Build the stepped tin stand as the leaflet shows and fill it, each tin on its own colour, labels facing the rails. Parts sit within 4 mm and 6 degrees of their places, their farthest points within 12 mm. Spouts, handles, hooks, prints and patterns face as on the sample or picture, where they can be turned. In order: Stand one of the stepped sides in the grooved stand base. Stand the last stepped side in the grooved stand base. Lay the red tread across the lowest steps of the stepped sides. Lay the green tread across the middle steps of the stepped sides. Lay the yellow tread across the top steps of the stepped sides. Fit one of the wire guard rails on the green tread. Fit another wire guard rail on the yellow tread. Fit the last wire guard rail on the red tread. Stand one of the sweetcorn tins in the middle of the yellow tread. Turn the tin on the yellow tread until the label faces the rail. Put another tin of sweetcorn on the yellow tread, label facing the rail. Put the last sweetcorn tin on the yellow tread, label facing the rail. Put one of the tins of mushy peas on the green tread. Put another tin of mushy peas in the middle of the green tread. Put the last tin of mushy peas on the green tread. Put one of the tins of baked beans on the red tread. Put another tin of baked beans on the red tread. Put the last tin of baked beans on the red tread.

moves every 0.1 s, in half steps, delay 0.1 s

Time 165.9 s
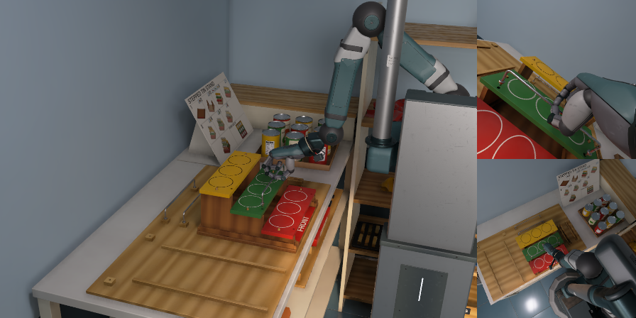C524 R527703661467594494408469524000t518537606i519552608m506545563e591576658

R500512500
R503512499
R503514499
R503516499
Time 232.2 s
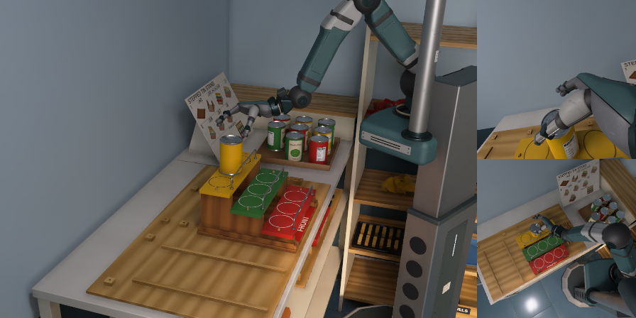C524 R496663673444558441422486561096t515491624i521602626m504602626e596564695

R502498501531486483500
R502498501531484483500
R502496501529484482500
R502496501529482482500
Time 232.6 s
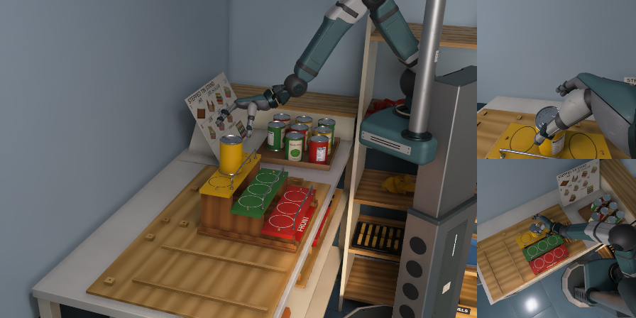C524 R497664674458576451414484548096t515491624i521602626m504602626e600561695

R500496500529482482500
R500496500527480481500
R502494501527480481500
R502494501527478481500
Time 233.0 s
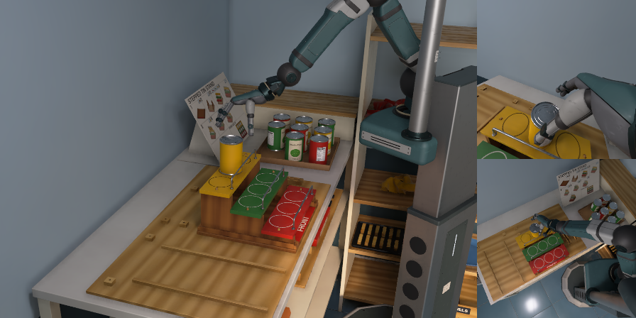C524 R497663674476590464406488533096t515491624i521602626m504602626e602560695

R502494501525478482500
R499494502525476482500
R499494502523476481500
R500494500523476481500
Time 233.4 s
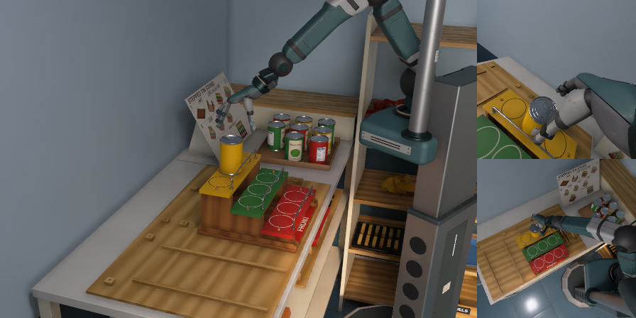C524 R498663675493597478401497515096t515491624i521602626m504602626e601561695

R500494500521474481500
R499494502521474481500
R497494501518472482500
R497492501518472482500
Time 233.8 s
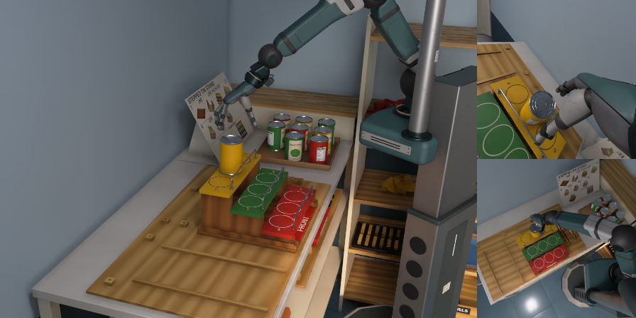C524 R499662676510599494401510496096t515491624i521602626m504602626e598563694

R500492500517472481500
R498492499517472481500
R497494501515470480500
R496492500515470480500
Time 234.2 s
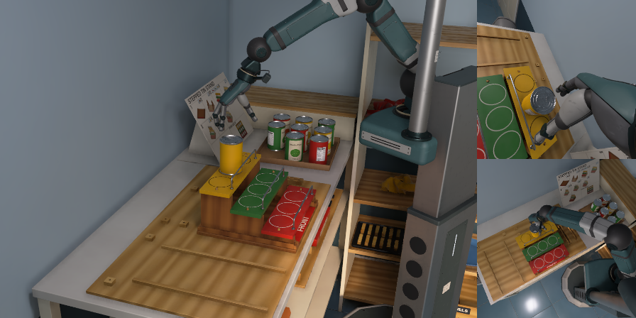C524 R499660677523597510406525478096t515491624i521602626m504602626e593567693

R496492500512470481500
R498494499512470481500
R498494499510468480500
R496492498510468480500
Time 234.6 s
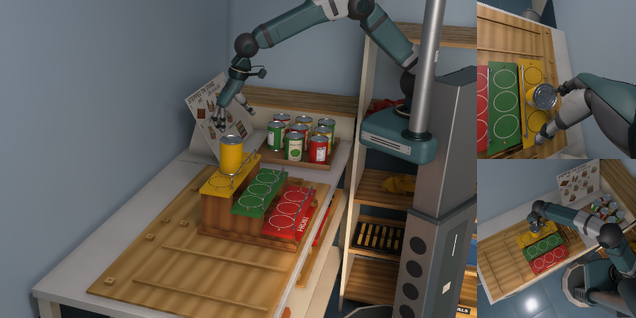C524 R499658677533591525417541461096t515491624i521602626m504602626e586572692

R494492500508468480500
R494494500507470479500
R496494498507470479500
R496496498505474483500
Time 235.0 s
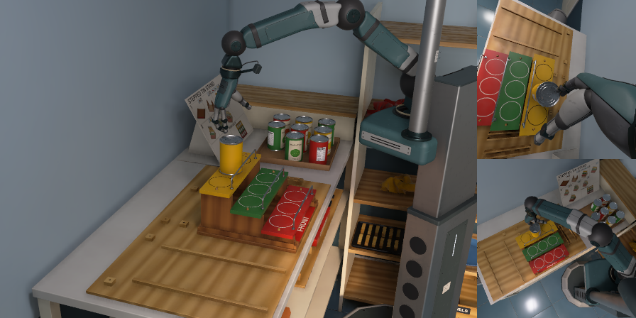C524 R498657678539584538435554447096t515491624i521602626m504602626e579581690

R496496498504480486500
hold
R499500502501496498500
R501500503
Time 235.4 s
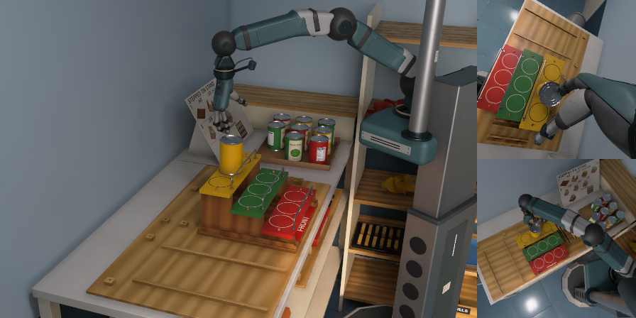C524 R497656677540580545447560441096t515491624i521602626m504602626e576585689

hold
Rt505496499i501510496m500509499
Ri502507497m500516496
Ri502507497m500516495
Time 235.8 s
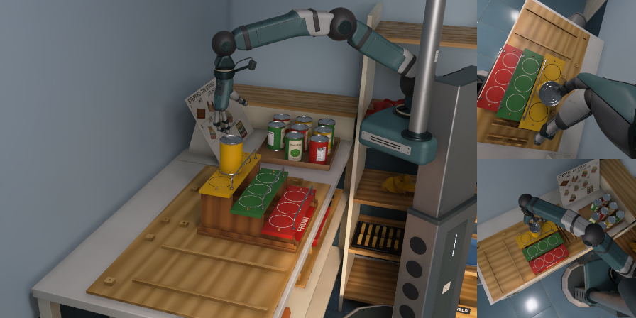C524 R497656678540580545447560440096t518489624i521605624m504608625e576585689

Ri502507497m500516494
Ri501507497m500515493
Ri501507497m500512495
Ri501507497m500508496
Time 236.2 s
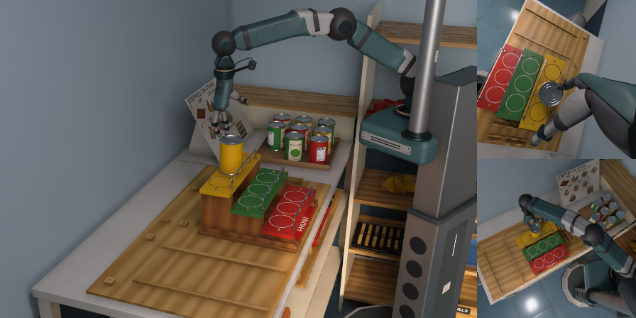C524 R497656678540580545447560440096t520487623i523609623m504629617e576585689

Ri501507497m500506498
Ri501506497m500505498
Ri500506496m500505498
Ri500506496m500505498
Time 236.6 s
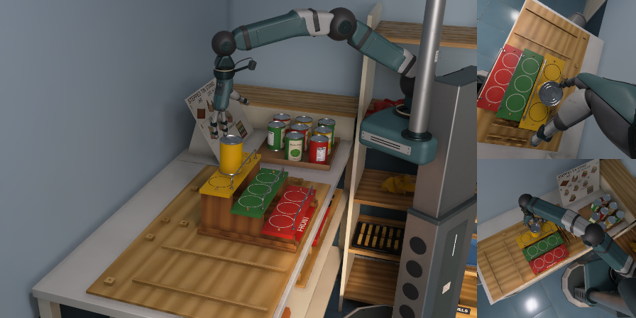C524 R497656678540580545447560440096t520487623i524616620m504637614e576585689

Ri500506496m500505498
Ri501506496m500505497
Ri500506496
Ri501506496m500502498
Ri501506496
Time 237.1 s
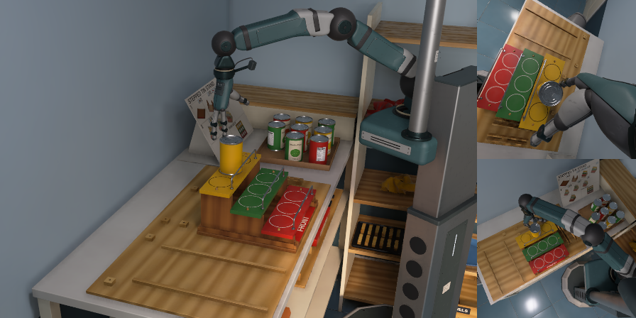C524 R497656678540580545447560440096t520487623i524620617m504645610e576585689

Ri501506496
Ri500506496
Ri500506496
Ri500506496
Ri501506496
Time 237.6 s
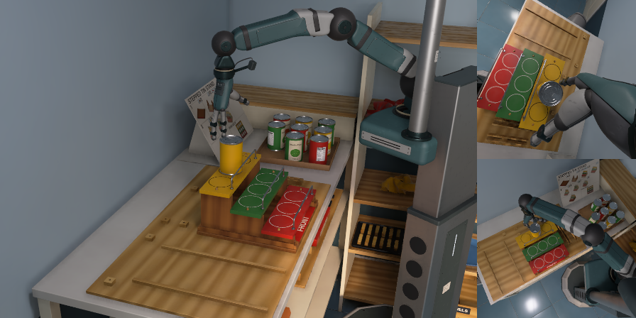C524 R497656678540580545447560440096t520487623i524625615m504645609e576585689

Ri501506495
Ri501506495
Ri500506495
hold
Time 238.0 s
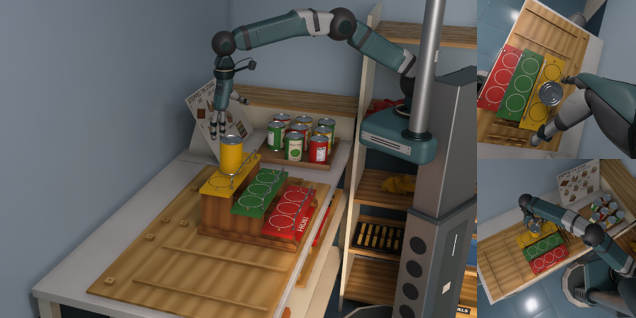C524 R497656678540580545447560440096t520487623i525630611m504645609e576585689

Ri500505495
Ri501505495
Ri501505495
hold
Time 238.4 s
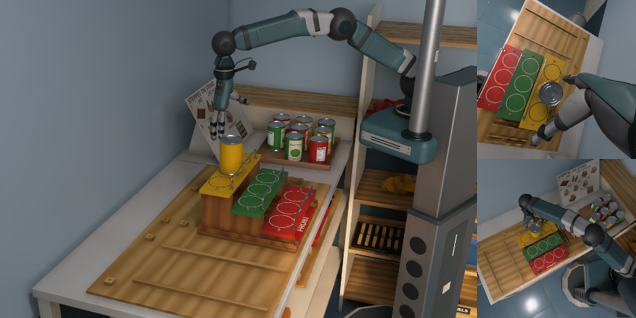C524 R497656678540580545447560440096t520487623i526636606m504645609e576585689

Ri501505495
Ri500505495
Ri500503496
Ri500501499
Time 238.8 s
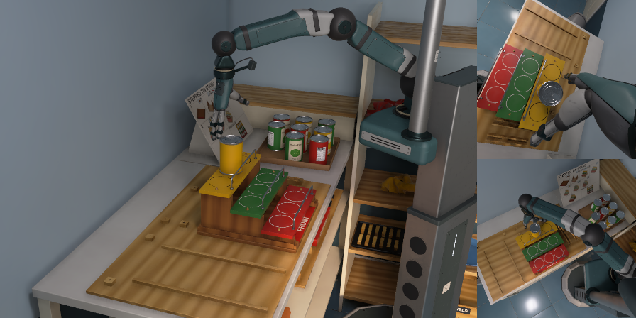C524 R497656678540580545447560440096t520487623i526641601m504645609e576585689

Ri500501499
hold
Ri500500499
hold
